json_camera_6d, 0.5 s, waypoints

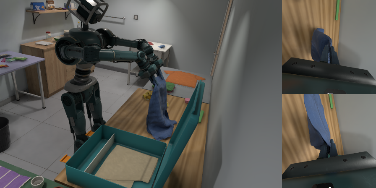R 94 -65 1305, 52 76 38, 82 -31 -49, 7. L 142 -116 1443, 45 87 20, 71 -21 -67, 6. Base. Camera 1646, 9 -89 -45
{"right": {"position": [0.094, -0.065, 1.305], "rotation": [0.251, -0.564, 0.787, 0.816, -0.315, -0.485], "gripper": 0.007}, "left": {"position": [0.142, -0.116, 1.443], "rotation": [0.545, -0.443, 0.711, 0.708, -0.211, -0.674], "gripper": 0.006}, "base": [0.000, 0.000, 0.000]}

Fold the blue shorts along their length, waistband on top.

{"right": {"position": [0.034, -0.035, 1.343], "rotation": [0.271, -0.571, 0.775, 0.858, -0.222, -0.463], "gripper": 0.008}, "left": {"position": [0.082, -0.089, 1.479], "rotation": [0.556, -0.423, 0.716, 0.750, -0.117, -0.651], "gripper": 0.004}, "base": [0.000, 0.000, 0.000]}
